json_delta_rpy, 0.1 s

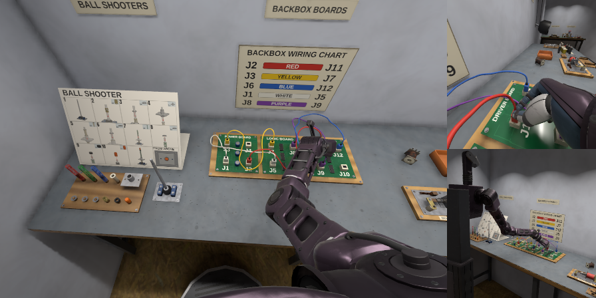R 531 -488 885, 60 -17 -78, -28 -96 0, 0, tips 14 31 104, 14 43 104, 6 37 55, -8 35 49, -18 34 45. Base. Camera 119 -15 1525, 58 -11 -81, -19 -98 0

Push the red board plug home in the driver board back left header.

{"arm": {"position": {"x": 0.3, "y": -0.9, "z": 1.3}, "thumb": {"thumb_x": -0.3, "thumb_y": -2.4, "thumb_z": 1.1}, "index": {"index_x": -0.2, "index_y": 3.3, "index_z": 1.2}, "middle": {"middle_x": 0.0, "middle_y": 1.0, "middle_z": -1.0}, "ring": {"ring_x": -0.4, "ring_y": 0.7, "ring_z": -1.7}}}
